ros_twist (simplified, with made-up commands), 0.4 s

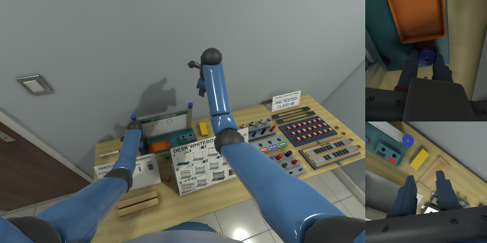R 718 -107 395, 29 0 -96, 84 -48 26, 33. L 582 249 39, 0 0 -100, -100 6 0, 27. Base. Head 0 52. Camera 106 0 918, 62 0 -78, 0 -100 0

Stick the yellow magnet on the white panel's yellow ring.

right_twist: {linear: {x: 0.000, y: 0.000, z: 0.000}, angular: {x: 0.00, y: 0.00, z: 0.00}}
right_gripper: {position: 0.033}
left_twist: {linear: {x: 0.010, y: -0.004, z: 0.000}, angular: {x: -0.02, y: 0.00, z: -1.41}}
left_gripper: {position: 0.037}
cmd_vel: {linear: {x: 0.000, y: 0.000}, angular: {z: 0.000}}
head: {pan: 0.00, tilt: 0.00}
